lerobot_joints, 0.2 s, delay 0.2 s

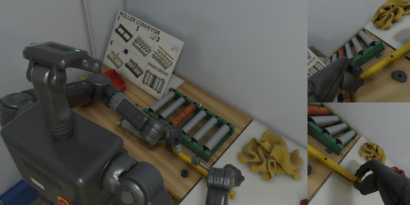R joints -22 45 22 135 36 -78 28, 328 -383 41, 0 0 -100, 99 -17 0, 8, tips 15 34 124, 23 58 125, 6 58 125, -10 43 56, -22 42 51. L joints 71 -3 -94 102 31 -95 93, 368 -144 41, 1 0 -100, -99 16 -1, 8, tips 16 -34 124, 24 -57 125, 7 -57 125, -10 -43 56, -22 -42 51. Torso joints 276. Base. Camera -247 -435 1026, 58 36 -73, 54 -84 1
{"right_j1.pos": -21.8, "right_j2.pos": 44.9, "right_j3.pos": 22.2, "right_j4.pos": 135.3, "right_j5.pos": 36.0, "right_j6.pos": -77.9, "right_j7.pos": 27.7, "right_grip.pos": 9, "right_thumb_x.pos": 15.0, "right_thumb_y.pos": 34.5, "right_thumb_z.pos": 123.8, "right_index_x.pos": 23.2, "right_index_y.pos": 57.8, "right_index_z.pos": 124.8, "right_middle_x.pos": 5.9, "right_middle_y.pos": 57.7, "right_middle_z.pos": 125.2, "right_ring_x.pos": -10.5, "right_ring_y.pos": 42.7, "right_ring_z.pos": 56.1, "right_little_x.pos": -22.2, "right_little_y.pos": 41.8, "right_little_z.pos": 51.1, "left_j1.pos": 71.1, "left_j2.pos": -2.9, "left_j3.pos": -93.6, "left_j4.pos": 102.1, "left_j5.pos": 30.7, "left_j6.pos": -95.2, "left_j7.pos": 93.4, "left_grip.pos": 9, "left_thumb_x.pos": 15.6, "left_thumb_y.pos": -33.9, "left_thumb_z.pos": 123.7, "left_index_x.pos": 24.3, "left_index_y.pos": -57.2, "left_index_z.pos": 125.3, "left_middle_x.pos": 7.0, "left_middle_y.pos": -57.4, "left_middle_z.pos": 124.7, "left_ring_x.pos": -9.8, "left_ring_y.pos": -43.2, "left_ring_z.pos": 55.8, "left_little_x.pos": -22.0, "left_little_y.pos": -41.6, "left_little_z.pos": 51.0, "t1.pos": 276.0, "forward.pos": 0.0, "left.pos": 0.0, "turn_left.pos": 0.0}

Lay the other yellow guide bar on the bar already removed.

{"right_j1.pos": -22.2, "right_j2.pos": 44.0, "right_j3.pos": 21.0, "right_j4.pos": 134.4, "right_j5.pos": 34.4, "right_j6.pos": -76.3, "right_j7.pos": 27.4, "right_grip.pos": 0, "right_thumb_x.pos": 17.3, "right_thumb_y.pos": 57.5, "right_thumb_z.pos": 114.2, "right_index_x.pos": 21.5, "right_index_y.pos": 48.1, "right_index_z.pos": 120.4, "right_middle_x.pos": 5.1, "right_middle_y.pos": 42.8, "right_middle_z.pos": 117.3, "right_ring_x.pos": -10.7, "right_ring_y.pos": 42.8, "right_ring_z.pos": 56.0, "right_little_x.pos": -21.8, "right_little_y.pos": 41.9, "right_little_z.pos": 51.1, "left_j1.pos": 69.0, "left_j2.pos": -2.6, "left_j3.pos": -93.5, "left_j4.pos": 101.4, "left_j5.pos": 28.6, "left_j6.pos": -94.7, "left_j7.pos": 92.5, "left_grip.pos": 0, "left_thumb_x.pos": 18.2, "left_thumb_y.pos": -56.0, "left_thumb_z.pos": 114.8, "left_index_x.pos": 21.5, "left_index_y.pos": -44.3, "left_index_z.pos": 120.2, "left_middle_x.pos": 5.8, "left_middle_y.pos": -46.6, "left_middle_z.pos": 119.5, "left_ring_x.pos": -9.9, "left_ring_y.pos": -43.4, "left_ring_z.pos": 55.6, "left_little_x.pos": -21.6, "left_little_y.pos": -41.6, "left_little_z.pos": 51.0, "t1.pos": 276.3, "forward.pos": 0.0, "left.pos": -0.1, "turn_left.pos": 0.0}
